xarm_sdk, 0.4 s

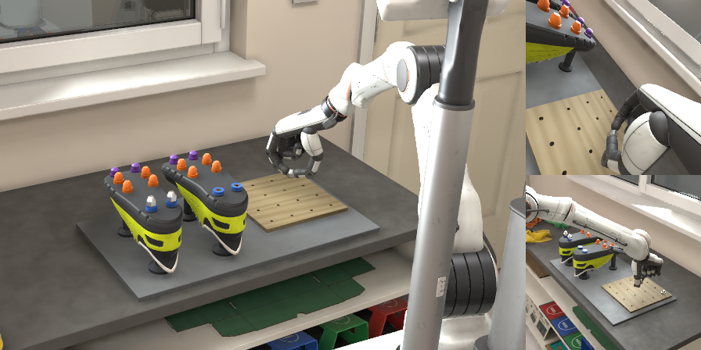R 742 -63 74, 4 2 -100, 82 57 4, 3, tips 25 48 154, 25 83 157, 9 62 95, -14 59 84, -31 58 76. Base. Camera -889 862 981, 80 -41 -44, -44 -89 4
arm.set_servo_cartesian([742.5, -62.5, 73.6, 177.5, 0.3, 124.6])
arm.set_gripper_position(19)
arm.move_thumb(24.6, 48.1, 154.2)
arm.move_index(25.5, 82.6, 156.6)
arm.move_middle(9.2, 62.4, 94.9)
arm.move_ring(-14.3, 58.9, 84.4)
arm.move_little(-30.6, 57.9, 75.8)
base.move(0.0, 0.0, 0.0)

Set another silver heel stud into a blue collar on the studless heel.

arm.set_servo_cartesian([692.7, 17.1, 118.7, 177.9, 0.0, 124.8])
arm.set_gripper_position(0)
arm.move_thumb(24.6, 50.9, 153.0)
arm.move_index(25.5, 79.8, 155.4)
arm.move_middle(9.2, 61.8, 95.4)
arm.move_ring(-14.2, 58.7, 84.6)
arm.move_little(-30.1, 57.5, 76.3)
base.move(0.1, 0.1, 0.0)
